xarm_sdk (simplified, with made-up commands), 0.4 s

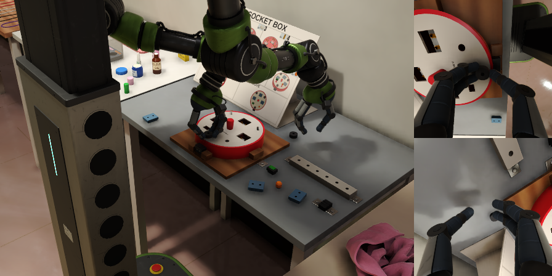R 530 -162 67, -6 3 -100, -87 49 7, 33, tips 0 -25 146, 12 24 146, -12 24 146. L 271 -2 72, 5 -1 -100, -98 19 -5, 16, tips 0 18 145, 12 -15 147, -12 -15 147. Base. Camera -493 -922 836, 53 65 -55, 77 -63 1
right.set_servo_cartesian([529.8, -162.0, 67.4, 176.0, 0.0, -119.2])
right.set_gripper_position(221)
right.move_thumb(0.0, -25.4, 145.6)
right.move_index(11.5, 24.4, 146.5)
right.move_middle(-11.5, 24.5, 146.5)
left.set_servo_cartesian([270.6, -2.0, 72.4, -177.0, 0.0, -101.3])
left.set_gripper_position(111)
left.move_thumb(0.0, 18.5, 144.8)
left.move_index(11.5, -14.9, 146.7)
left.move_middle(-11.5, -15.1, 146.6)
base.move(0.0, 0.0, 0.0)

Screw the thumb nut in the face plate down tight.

right.set_servo_cartesian([529.6, -161.7, 67.4, 176.0, -0.1, -119.2])
right.set_gripper_position(222)
right.move_thumb(0.0, -25.9, 145.5)
right.move_index(11.5, 24.6, 146.4)
right.move_middle(-11.5, 24.6, 146.4)
left.set_servo_cartesian([271.1, -3.5, 73.3, -177.7, -0.2, -73.7])
left.set_gripper_position(175)
left.move_thumb(0.0, 24.2, 145.0)
left.move_index(11.5, -20.2, 146.8)
left.move_middle(-11.5, -20.5, 146.9)
